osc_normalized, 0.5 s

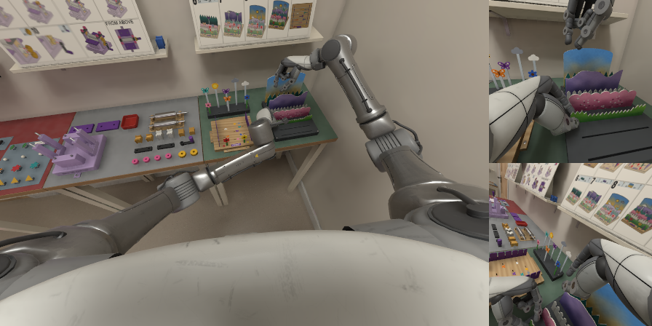R 719 -219 196, 0 35 -94, 75 62 23, 3, tips 16 36 134, 17 65 136, 7 47 80, -11 44 71. L 662 -213 50, 28 -57 -77, -96 -23 -18, 3, tips 16 -36 135, 17 -64 135, 7 -47 81, -11 -44 72. Base. Camera 123 -10 620, 50 -5 -86, -11 -99 0

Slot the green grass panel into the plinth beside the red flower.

[0.000, 0.000, 0.000, 0.000, 0.000, 0.000, 0.93, 0.000, 0.000, 0.000, 0.000, 0.000, 0.000, 0.000, 0.000, 0.000, 0.000, 0.000, 0.000, 0.001, -0.001, -0.006, 0.000, 0.000, 0.000, 1.00, 0.010, -0.044, 0.000, 0.008, 0.034, 0.000, 0.000, 0.000, 0.000, 0.000, 0.000, 0.000, 0.000, 0.000, 0.000]
